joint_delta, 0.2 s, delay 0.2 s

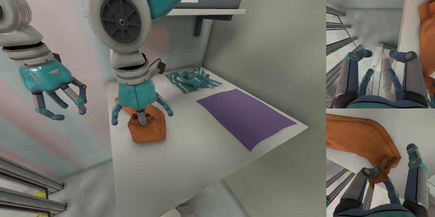R joints 99 12 -107 94 -92 57 97, 367 24 79, 11 -2 -99, -99 -9 -11, 0, tips 0 -8 124, 75 0 122, 0 6 123, -75 0 122. L joints 71 56 -84 110 -101 73 43, 414 223 92, 1 0 -100, 89 -46 1, 55, tips 0 34 123, 34 0 123, 0 -34 123, -34 0 124. Torso joints 496. Base. Head -6 42. Camera 159 -8 297, 74 -8 -67, -10 -99 0

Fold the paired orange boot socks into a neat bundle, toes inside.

R401444546205660588074500t500529477i500500500m500465466r500500500 L500500500501500500501500i500500500m500500500r500500500 B500500500
